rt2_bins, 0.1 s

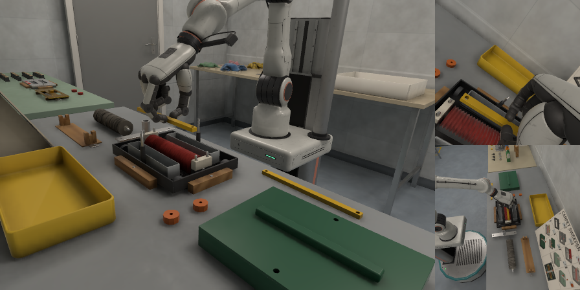R 614 85 932, 0 -1 -100, 100 -4 0, 0, tips 24 51 154, 26 81 156, 9 64 89, -14 60 80, -31 60 72. Camera 1016 686 1145, -65 -67 -35, -73 68 4

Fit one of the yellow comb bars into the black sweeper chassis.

0 130 133 119 128 128 128 255 128 128 128 128 128 128 128 128 128 128 128 128 128 128 128
